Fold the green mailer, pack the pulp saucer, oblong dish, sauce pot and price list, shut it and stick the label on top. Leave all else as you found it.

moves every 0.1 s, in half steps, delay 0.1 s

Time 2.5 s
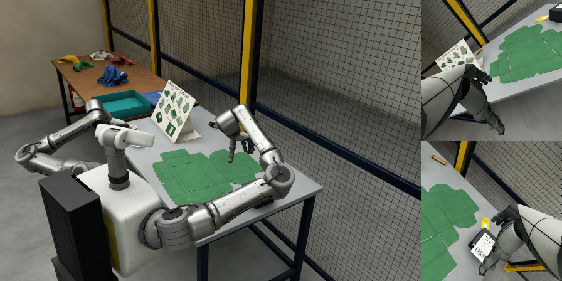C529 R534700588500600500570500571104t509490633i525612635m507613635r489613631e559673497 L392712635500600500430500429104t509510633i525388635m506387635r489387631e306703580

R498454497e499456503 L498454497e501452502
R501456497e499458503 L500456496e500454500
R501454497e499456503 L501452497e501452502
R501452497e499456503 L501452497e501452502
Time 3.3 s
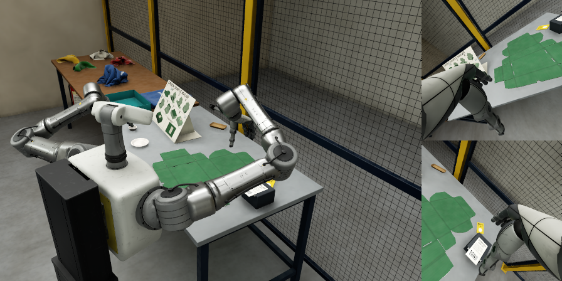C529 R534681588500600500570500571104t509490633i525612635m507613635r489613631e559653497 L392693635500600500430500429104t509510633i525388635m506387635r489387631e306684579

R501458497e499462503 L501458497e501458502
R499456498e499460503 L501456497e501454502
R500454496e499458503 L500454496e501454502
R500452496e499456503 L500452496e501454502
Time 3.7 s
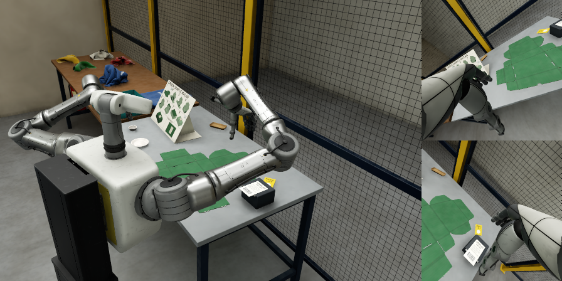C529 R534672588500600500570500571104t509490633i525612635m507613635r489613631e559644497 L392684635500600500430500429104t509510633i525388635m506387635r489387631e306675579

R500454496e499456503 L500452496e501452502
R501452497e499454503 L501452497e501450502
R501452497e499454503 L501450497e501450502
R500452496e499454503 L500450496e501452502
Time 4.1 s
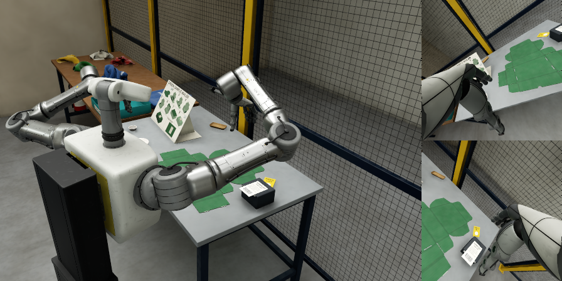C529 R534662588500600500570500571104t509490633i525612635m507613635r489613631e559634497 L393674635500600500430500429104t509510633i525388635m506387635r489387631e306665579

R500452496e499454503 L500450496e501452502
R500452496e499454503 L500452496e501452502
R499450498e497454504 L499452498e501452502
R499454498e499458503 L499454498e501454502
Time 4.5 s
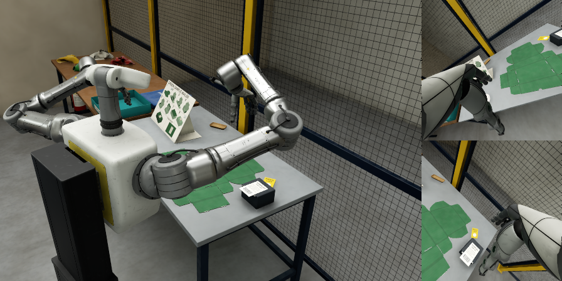C529 R534652588500600500570500571104t509490633i525612635m507613635r489613631e559624497 L392664635500600500430500429104t509510633i525388635m506387635r489387631e306655579

R500460496e499462503 L501460497e500456500
R500470496e501468502 L500468496e499462498
R500478496e501478502 L500478496e497474499
Re500490500 L500486496
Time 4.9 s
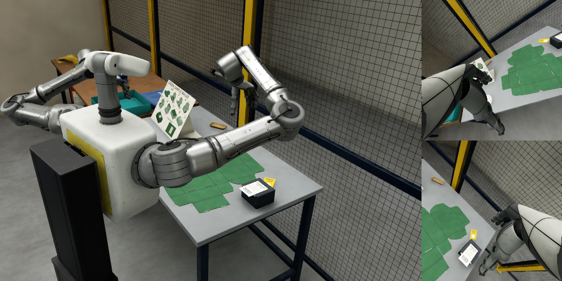C529 R534646588500600500570500571104t509490633i525612635m507613635r489613631e560617497 L392657635500600500430500429104t509510633i525388635m506387635r489387631e306648579

hold
R501496497
hold
hold
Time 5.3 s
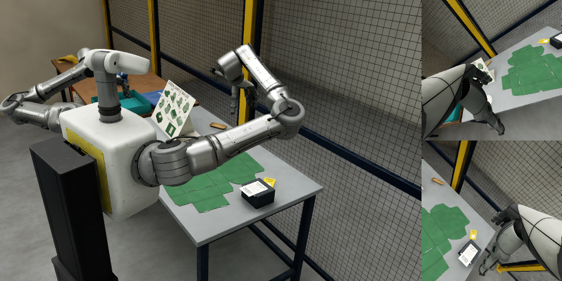C529 R534645588500600500570500571104t509490633i525612635m507613635r489613631e560617497 L392657635500600500430500429104t509510633i525388635m506387635r489387631e306647579

hold
L501498497
L503506498e502508503
L507518501497498499500e510520510
L514532501495498496500e516536512
L523544505495498496500e524548519
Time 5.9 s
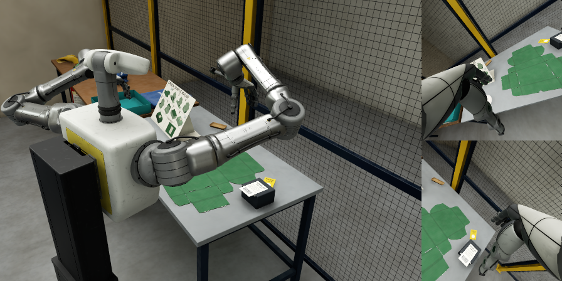C529 R534645588500600500570500571104t509490633i525612635m507613635r489613631e560617497 L394660636501600498430499428104t509510633i525388635m506387635r489387631e308652580

L536556503493500495500e531560524
L552564499491502496500e542568530
L571570495492504493500e556576535
L590570489492506493500e568582540
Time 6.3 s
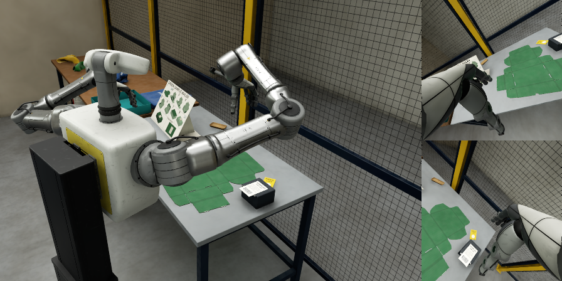C529 R534645588500600500570500571104t509490633i525612635m507613635r489613631e560617497 L403673636504600492430497429104t509510633i525388635m506387635r489387631e316666586

L609568478493510495500e582582546
L625560470495514496500e596576550
L637550458497518495500e605570549
L642540447500522496500e614560549
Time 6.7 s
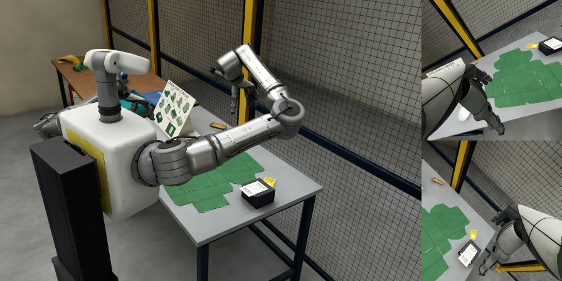C529 R534645588500600500570500571104t509490633i525612635m507613635r489613631e560617497 L427687632506599486424495435104t509510633i525388635m506387635r489387631e335681596

L640526439503522496500e616548545
L631516435505522497500e615534542
L620508431505522497500e606524535
L603500434508522498500
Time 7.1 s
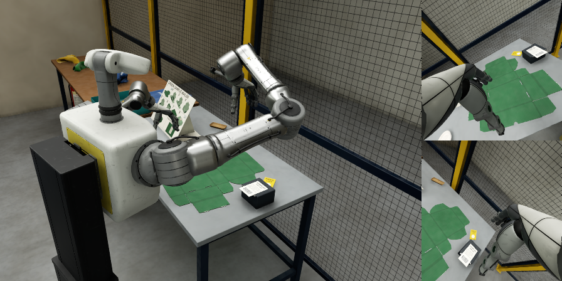C529 R534645588500600500570500571104t509490633i525612635m507613635r489613631e560617497 L456693620504599487415496448104t509510633i525388635m506387635r489387631e359689605

L584496442508518498500
L564496451505514497500
L542496465503510498500
L521496479503506498500
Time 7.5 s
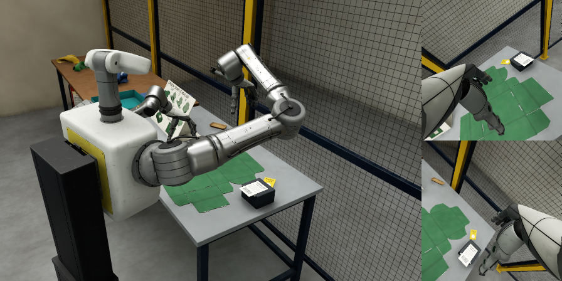C529 R534645588500600500570500571104t509490633i525612635m507613635r489613631e560617497 L472693609503600491409499459104t509510633i525388635m506387635r489387631e373690609

L506496490
hold
hold
hold
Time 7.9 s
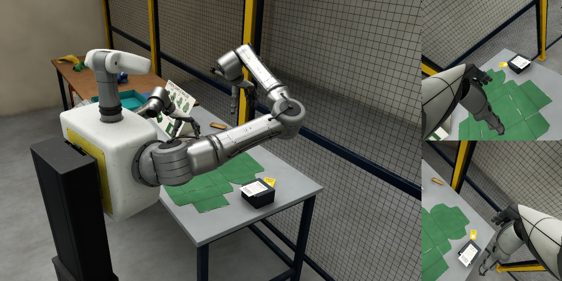C529 R534645588500600500570500571104t509490633i525612635m507613635r489613631e560617497 L474693607503600492408500460104t509510633i525388635m506387635r489387631e374690609

hold
hold
L500496496
hold
hold
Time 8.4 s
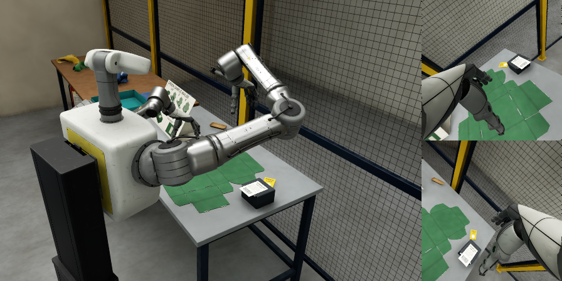C529 R534645588500600500570500571104t509490633i525612635m507613635r489613631e560617497 L474693607504600492408500460104t509510633i525388635m506387635r489387631e374690609

hold
B500503499
B500509496
B500518492
B500527488
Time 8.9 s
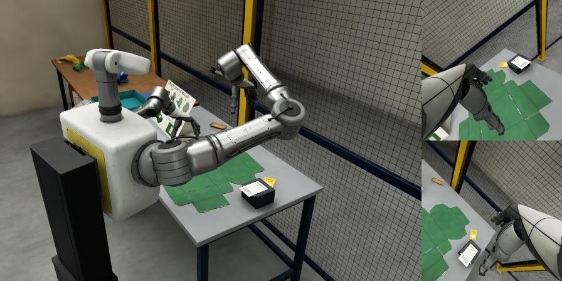C529 R534645588500600500571500571104t509490633i525612635m507613635r489613631e557617498 L474692608503600492408500461104t509510633i525388635m506387635r489387631e373690612

B500535485
B500542481
B500549478
B500555476
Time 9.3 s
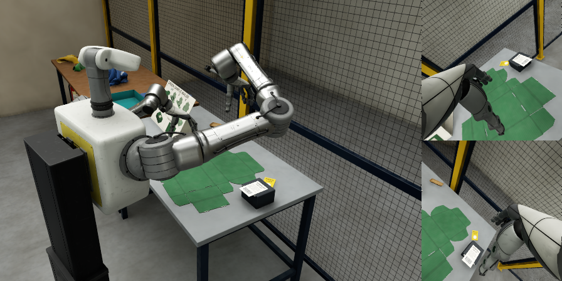C529 R528645594500600500574500567104t509490633i525612635m507613635r489613631e546617503 L469693617503600492406500466104t509510633i525388635m506387635r489387631e368690626

B500559474
B500563472
B501567471
B501568470
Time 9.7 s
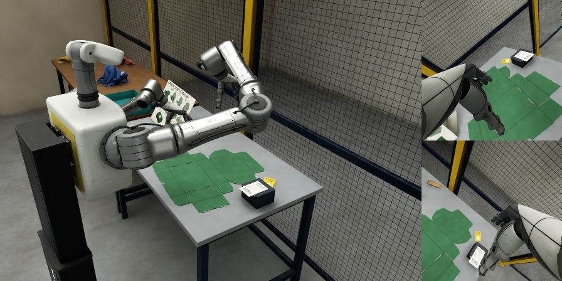C529 R519645603500600500579500561104t509490633i525612635m507613635r489613631e529617511 L461693631502600492404500473104t509510633i525388635m506387635r489387631e362690649

B501568470
B500567471
B500566471
B500562472
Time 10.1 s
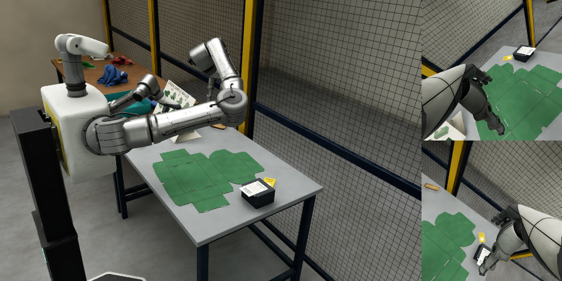C529 R509645615500600500584500554104t509490633i525612635m507613635r489613631e512617522 L455693648502600491402500482104t509510633i525388635m506387635r489387631e358690674

B501558474
B501553477
B500546480
B500539483
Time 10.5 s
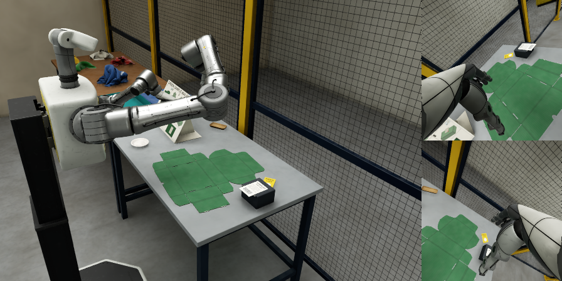C529 R503645626500600500588500547104t509490633i525612635m507613635r489613631e499617532 L451693662501600491401500489104t509510633i525388635m506387635r489387631e356690694

B500532486
B500524489
B499514493
B500506498
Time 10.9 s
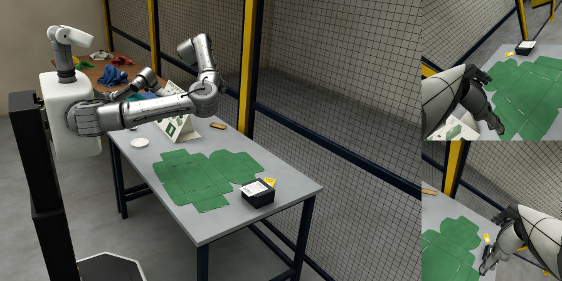C529 R499645631500600500590500544104t509490633i525612635m507613635r489613631e494617536 L449693669501600491400500493104t509510633i525388635m506387635r489387631e356690703

hold
hold
hold
hold
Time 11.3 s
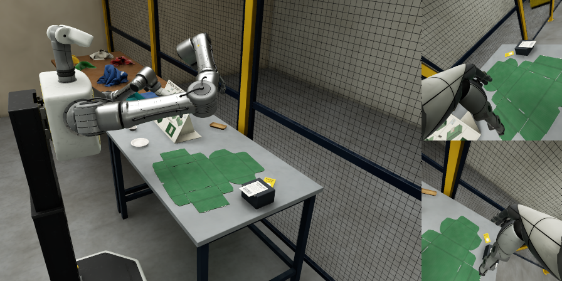C529 R500645631500600500590500544104t509490633i525612635m507613635r489613631e493617537 L449693669501600491400500493104t509510633i525388635m506387635r489387631e356690704

hold
hold
hold
hold
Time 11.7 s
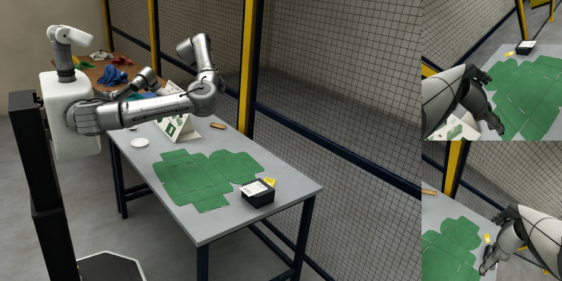C529 R499645631500600500590500544104t509490633i525612635m507613635r489613631e493617537 L449693670501600491400500493104t509510633i525388635m506387635r489387631e356690704

R498500497
R494504501502498503500
R488514507504496507500
R480526513507492512500e503518496
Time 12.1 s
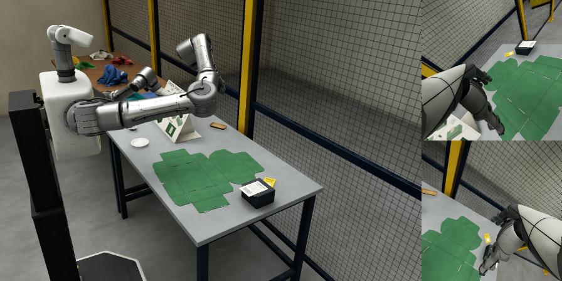C529 R499646632498600501589501545104t509490633i525612635m507613635r489613631e494618537 L449693669501600491400500493104t509510633i525388635m506387635r489387631e356690704

R472536520510490517500e503522494
R463544525515488524500e504534495
R453552531519486531500e504540495
R442556536523486538500e504546491
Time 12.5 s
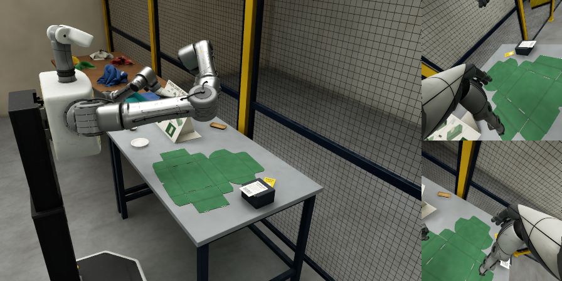C529 R492655638484598508585510552104t509490633i525612635m506613635r489613631e494624536 L449693669501600491400500493104t509510633i525388635m506387635r489387631e356690704

R434554539527488545500e504554491
R428550540533490551500e502562487
R425542542535494556500e500572484
R427530541539500563500e498574480
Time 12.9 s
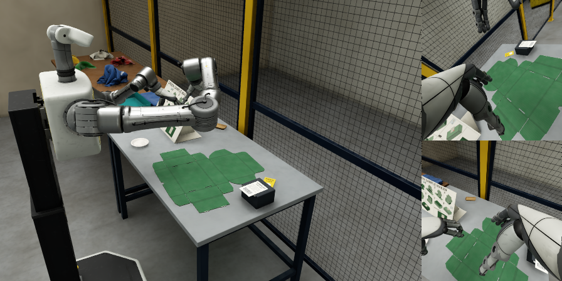C529 R476665647452585524574524563104t509490633i525612635m506613635r489613631e495635534 L449693669501600491400500493104t509510633i525388635m506387635r489387631e355690703

R435520540540508569500e496578480
R451506539543520577500e492586477
R466482537543532590500e486592476
R482450530543544611500e482596471
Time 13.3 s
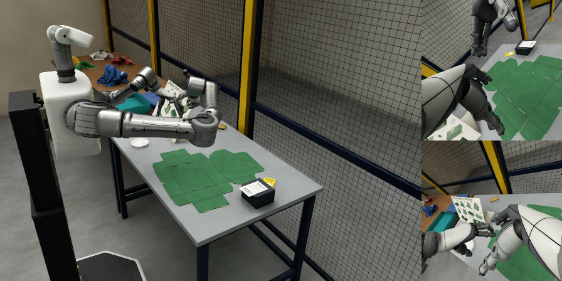C529 R463666658423541548563541566104t509490633i525612635m506613635r489613631e493651530 L449693669501600491400500493104t509510633i525388635m506387635r489387631e356690704

R510416517539554636500e475600468
R539400497533554658500e470600466
R567408477529548669500
R591436459526542671500
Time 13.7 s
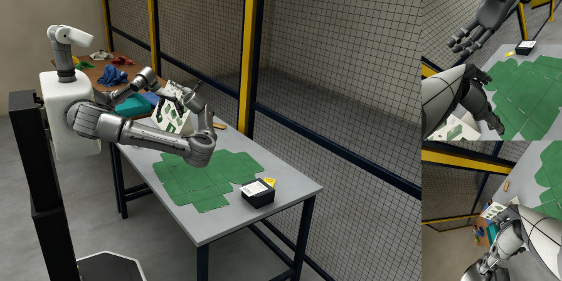C529 R468645662451454574526573563104t509490633i525612635m506613635r489613631e489668523 L449693669501600491400500493104t509510633i525388635m506387635r489387631e356690703

R606470444526536671500
R611510432529532672500e450596471
R607548425530530671500e445592471
R593580421530530666500e445582471
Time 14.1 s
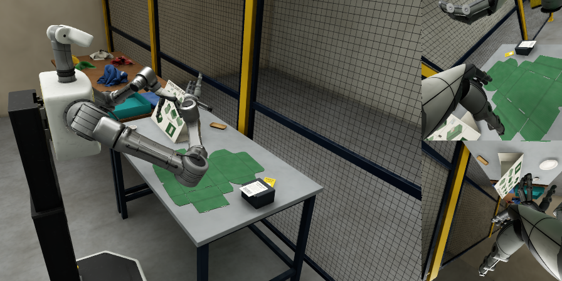C529 R495642650548439564459549577104t509490633i525612635m506613635r489613631e480684515 L449693669501600491400500493104t509510633i525388635m506387635r489387631e356690703

R569606418531530659500e445576471
R544624418531532652500e445570471
R520630420528534642500e444562474
R496630422526536634500e446552473
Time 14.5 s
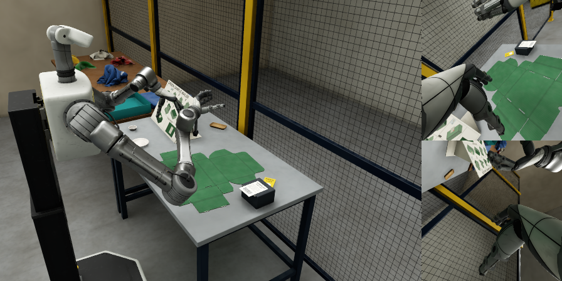C529 R510668632590514542462478590104t509490633i525612635m506613635r489613631e469698508 L449693669501600491400500493104t509510633i525388635m506387635r489387631e356690704

R474624428522538623500e449546474
R459614434518538611500e453540478
R449600437513538602500e456534479
R445586441509536591500e460530481
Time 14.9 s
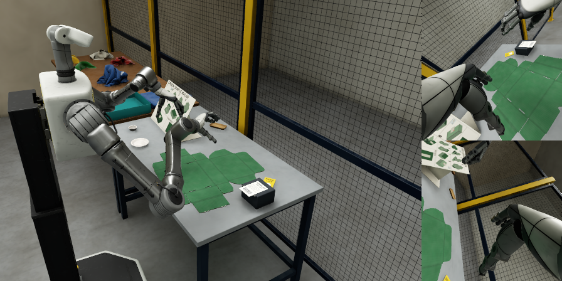C529 R503696617558576529519453586104t509490633i525612635m506613635r489613631e459707502 L449693669501600491400500493104t509510633i525388635m506387635r489387631e356690703

R441574448507534578500e465524483
R444562453503532567500e468520483
R448548460501528556500e474516487
R454536466500522546500e479512491
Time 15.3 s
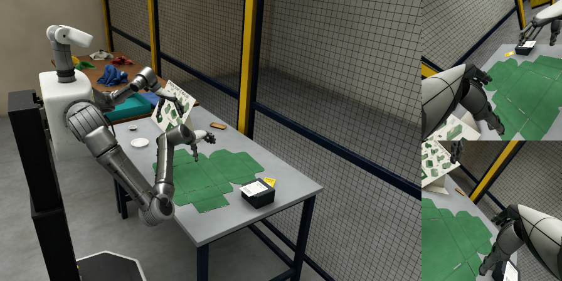C529 R490712607516596525560471575104t509490633i525612635m506613635r489613631e451712498 L449693669501600491400500493104t509510633i525388635m506387635r489387631e356690703

R464526472499518535500e484510493
R473516481497512524500e491504496
R484508488499506514500
R493502495
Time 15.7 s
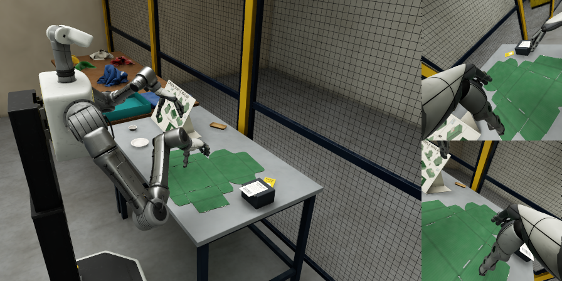C529 R483717602496597524573486567104t509490633i525612635m506613635r489613631e448713496 L449693669501600491400500493104t509510633i525388635m506387635r489387631e356690703

hold
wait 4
R498498497
R498496497
hold
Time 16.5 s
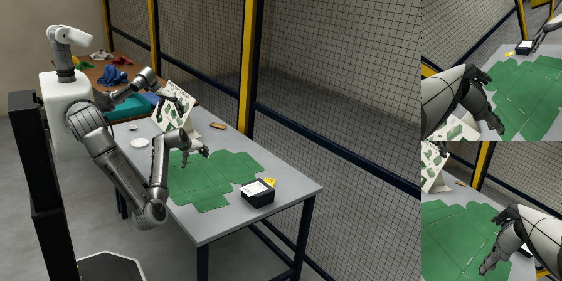C529 R482718602495597524573487567104t509490633i525612635m506613635r489613631e448713496 L449693669501600491400500493104t509510633i525388635m506387635r489387631e356690703

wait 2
Rm500499500
Ri498500500m499487501r500493501
Ri495500500m499454486r499465497
Ri493500500m499443464r499435471
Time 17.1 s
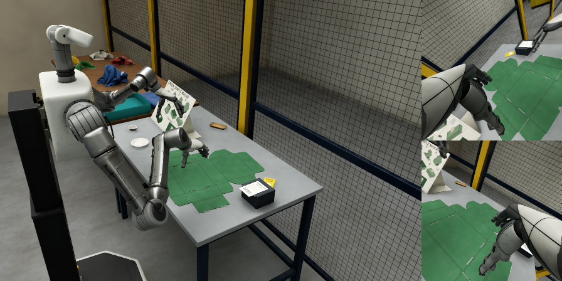C529 R482717602495597524573487567096t509490633i523612635m506592634r488600632e448713496 L449693669501600491400500493104t509510633i525388635m506387635r489387631e356690703

Ri494500499m501455452r500444448
Ri498500500m501480465r500471447
Ri498502499m501495485r501494474
Ri499503499m500498493r501499493
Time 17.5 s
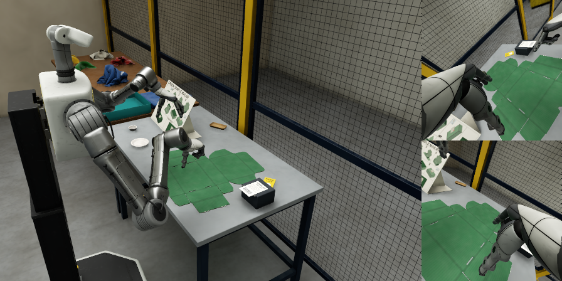C529 R482717602495597524573487567073t509490633i517611635m506547586r489543575e448713496 L449693669501600491400500493104t509510633i525388635m506387635r489387631e356690703

Rm500500494r501500496
R488506500t501505501i500497501 L510514494t500497501i500503501m500503500r500503500
R468520504t501508501i500492501 L537548484t501494501i500507501m500507500r500507500
R452532508t502510501i500489501 L557576475t501491500i500509500m500510500r500505500
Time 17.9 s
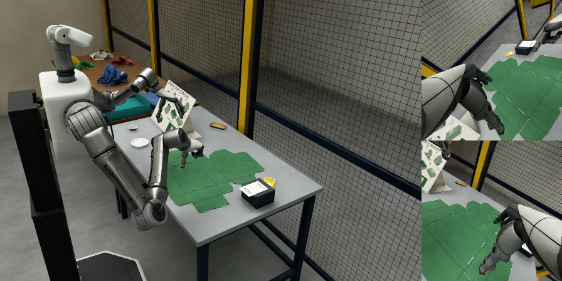C529 R479719602495597524573487567066t509495634i517607636m506547580r489543572e445715496 L453697668500600491400500493100t509507634i525391636m506391635r489390631e358693701

R449536510t502510500i500490500 L564586471t501496500i500503500m500505500r500505500
R447536511t502509499i500491498 L564588471t500498499i500502499m500504500r500505500
R448536508500502500500t502509497i500490495 L564588471t500498500i500501500m500501500
R448536508t502509494i500490492 L564588471t500492501i500505500m500503500
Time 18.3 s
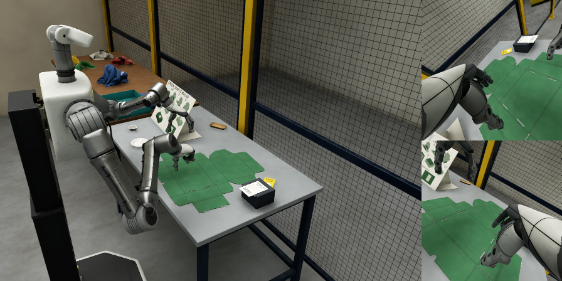C529 R468727605496597524574487566046t512508633i517593634m506547580r490543572e436720498 L466716663500600491400499493088t510501634i525397635m506397635r489397631e365701693

R446536509t503509491i500490490 L564586471t500499500i500501500m500501500
R447536511t502510491i500491493 L564586471
R449538510t502510494i500491496 L565588473
R452538508t502508497i500496499 L562590472501502497500t500501500
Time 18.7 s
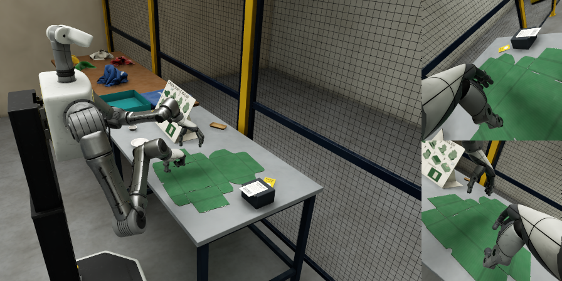C529 R458735607496597524574487566027t515520623i517580624m506547580r490543572e426724499 L480735657499600491400499493085t510500634i525398635m506399635r489397631e373707683

R457542505t501506499i501496500e465510494 L557590475
R464546506t499500502i500499500e468508492 L544592480
R472550504t499500503i501492498m500500498r500500498e470506491 L524594489
R481554503t499494500i500498500m500500501r499500500e474504489 L504586495
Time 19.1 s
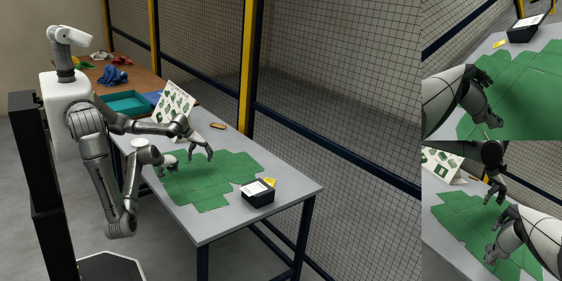C529 R450745608496597524574487566021t515524624i517575623m506547579r490543571e418726497 L490754653500600491400499494085t510500634i525398635m506399635r489397631e379711674

R489558501t500499498m500500501e478502489 L496564497
R496560500t500500498r500500501e483502489 L495544498
R499562498t501505499 L494536497
R501552497t501507499i501494498m500500499r500500499 L492534498m500499501
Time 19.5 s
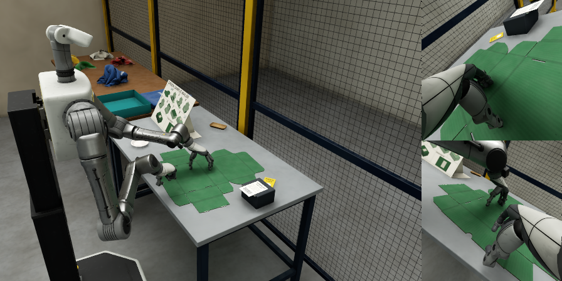C529 R449758609496597524574487566022t515523622i517575624m506547580r489543571e413727495 L490763653502600492400501494085t510500634i525398635m506399634r489397631e377713671

R502528499t500501500i500501500m501500500r500501500 L492534498
Rt500501500i500501500m500500501r500501500 Lm500498502
Rm500500501r500500501
Lt500499500
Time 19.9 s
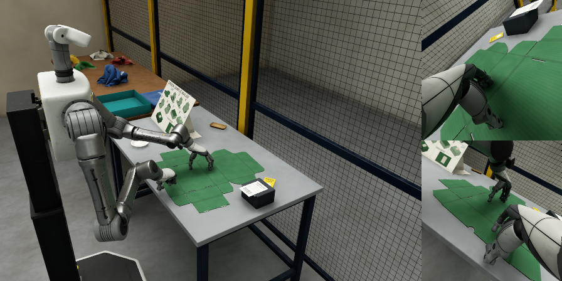C529 R449762609496597524574487566018t516526622i518574623m507547581r489544572e412727495 L490763653502600492400501494086t510501634i525398635m506400634r489397631e378713671

Lm501497503
Lm501496503
R501498502
Lt500498501
R504500503 Lm501495503
